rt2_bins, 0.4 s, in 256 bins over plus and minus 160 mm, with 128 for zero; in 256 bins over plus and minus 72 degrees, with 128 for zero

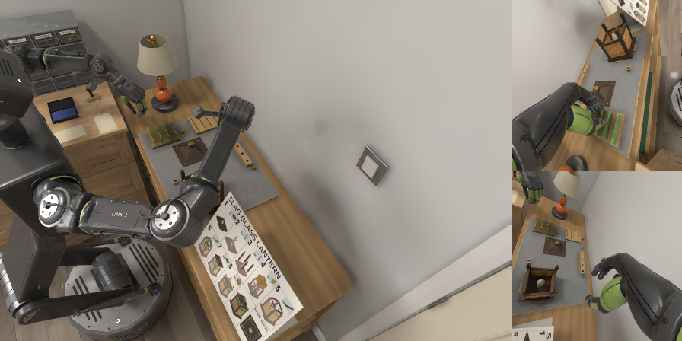R 522 -261 433, 0 1 -100, 65 76 0, 41, tips 15 19 124, 24 75 126, 6 75 125, -10 41 66, -22 39 59. L 413 248 219, 3 0 -100, -53 85 -1, 10, tips 15 -35 124, 24 -60 125, 6 -60 125, -10 -40 65, -21 -39 59. Base. Camera 101 -791 1130, 44 43 -78, 77 -64 8

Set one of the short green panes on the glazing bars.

0 128 128 128 128 128 128 145 128 128 128 128 128 128 128 128 128 128 128 128 128 128 128 152 151 77 124 128 190 220 128 128 128 128 128 128 128 128 128 128 128 128 128 128 128 128 128 128
